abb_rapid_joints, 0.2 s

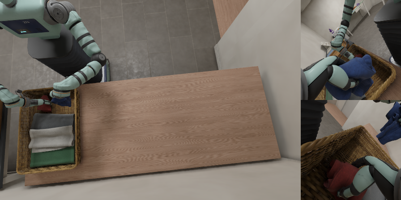R joints 51 37 -52 85 101 -78 -23, 473 -88 41, 0 -11 -99, 1 99 -11, 63, tips 13 1 104, 18 77 106, 3 77 105. L joints 51 38 -22 96 123 -115 -4, 477 133 221, 1 -1 -100, 3 100 -1, 13, tips 13 -26 104, 18 -51 105, 4 -53 105. Torso joints 285. Base. Camera 742 667 1186, -20 0 -98, 8 100 -1
T_ROB_R: MoveAbsJ [50.7,36.7,-52.0,84.9,100.9,-77.8,-23.3], vmax, fine, tool0;
T_ROB_R: g_MoveTo 63.5;
T_ROB_R: Set_thumb [12.6,1.2,104.3];
T_ROB_R: Set_index [17.7,77.4,105.6];
T_ROB_R: Set_middle [3.2,77.1,105.4];
T_ROB_L: MoveAbsJ [51.3,38.4,-21.6,95.8,123.4,-114.6,-4.3], vmax, fine, tool0;
T_ROB_L: g_MoveTo 13.5;
T_ROB_L: Set_thumb [13.2,-25.9,104.3];
T_ROB_L: Set_index [17.8,-51.2,105.1];
T_ROB_L: Set_middle [3.8,-52.6,105.3];
Set_torso [285.3];
Set_base [0.0,0.0,0.0];

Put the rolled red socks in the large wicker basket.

T_ROB_R: MoveAbsJ [50.8,38.0,-51.2,86.4,102.5,-78.2,-23.2], vmax, fine, tool0;
T_ROB_R: g_MoveTo 72.5;
T_ROB_R: Set_thumb [12.6,-5.8,104.3];
T_ROB_R: Set_index [17.7,84.4,105.6];
T_ROB_R: Set_middle [3.2,84.1,105.4];
T_ROB_L: g_MoveTo 0.4;
T_ROB_L: Set_thumb [13.6,-36.7,101.2];
T_ROB_L: Set_index [16.9,-44.1,102.8];
T_ROB_L: Set_middle [3.9,-48.6,103.5];
Set_base [0.0,-0.2,0.0];
